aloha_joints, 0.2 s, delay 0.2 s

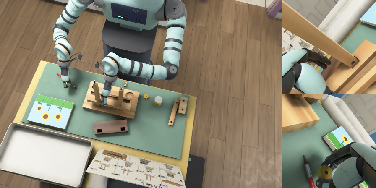R joints 20 33 -6 125 63 -111 55, 466 -246 51, 1 -1 -100, 99 16 1, 21, tips 12 22 104, 20 55 106, 5 55 105. L joints 77 24 -54 98 79 -125 115, 530 -10 142, -1 4 -100, -100 0 1, 74, tips 12 4 105, 20 -83 106, 6 -83 105. Torso joints 229. Base. Camera 999 161 1312, -41 -1 -91, -21 97 9
[1.339, 0.423, -0.943, 1.702, 1.385, -2.178, 2.013, 0.92, 0.012, 0.004, 0.105, 0.020, -0.083, 0.106, 0.006, -0.083, 0.105, 0.352, 0.569, -0.102, 2.178, 1.101, -1.930, 0.965, 0.25, 0.012, 0.022, 0.104, 0.020, 0.055, 0.106, 0.005, 0.055, 0.105, 0.229, 0.000, 0.000, 0.000]

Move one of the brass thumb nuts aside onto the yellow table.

[1.339, 0.423, -0.943, 1.701, 1.384, -2.177, 2.012, 0.93, 0.012, 0.004, 0.105, 0.020, -0.083, 0.106, 0.006, -0.083, 0.105, 0.238, 0.601, -0.124, 2.348, 1.171, -1.927, 0.920, 0.07, 0.014, 0.038, 0.100, 0.019, 0.047, 0.103, 0.005, 0.048, 0.102, 0.229, 0.000, 0.000, 0.000]
